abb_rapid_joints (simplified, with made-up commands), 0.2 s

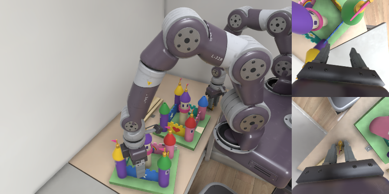R joints 5 27 58 92 1 3 12, 347 -214 42, 0 0 -100, 31 95 0, 26. L joints 47 14 39 107 0 21 19, 272 419 171, -1 0 -100, -92 40 1, 64. Torso joints 749. Base. Camera -78 678 784, 60 -54 -59, -68 -73 -3
T_ROB_R: MoveAbsJ [5.1,26.9,57.5,91.9,1.1,3.4,11.9], v10, fine, tool0;
T_ROB_R: g_MoveTo 26.0;
T_ROB_L: MoveAbsJ [47.5,13.7,38.6,106.8,-0.3,21.3,19.3], v10, fine, tool0;
T_ROB_L: g_MoveTo 64.3;
Set_torso [748.5];
Set_base [0.0,0.0,0.0];

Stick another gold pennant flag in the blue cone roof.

T_ROB_R: MoveAbsJ [5.1,26.4,60.7,88.9,1.1,3.5,11.8], v80, fine, tool0;
T_ROB_L: MoveAbsJ [47.5,14.6,36.8,108.0,-0.3,21.0,19.3], v40, fine, tool0;
Set_torso [747.4];
Set_base [0.1,-0.2,0.0];
